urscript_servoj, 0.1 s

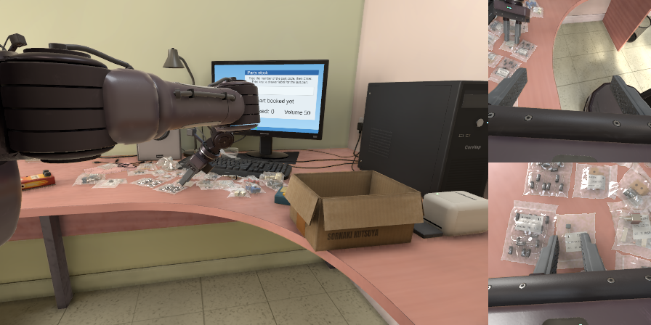R joints 88 44 -97 53 -59 38 -143, 661 -277 17, 22 60 -77, 94 -34 0, 28. L joints 108 41 -87 84 -64 56 -123, 514 38 277, -20 -79 -58, -98 21 6, 110. Torso joints 540. Camera -236 -384 321, 96 -10 -26, -10 -99 1
servoj([1.5293, 0.7753, -1.6976, 0.9178, -1.0226, 0.6631, -2.4929]) # right
rq_move(190) # right
servoj([1.8857, 0.7156, -1.5270, 1.4656, -1.1192, 0.9705, -2.1466]) # left
rq_move(0) # left
set_torso([0.540])

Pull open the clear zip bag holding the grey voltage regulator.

servoj([1.5220, 0.7720, -1.6991, 0.9133, -1.0172, 0.6628, -2.4935]) # right
servoj([1.8858, 0.7136, -1.5284, 1.4627, -1.1193, 0.9714, -2.1478]) # left
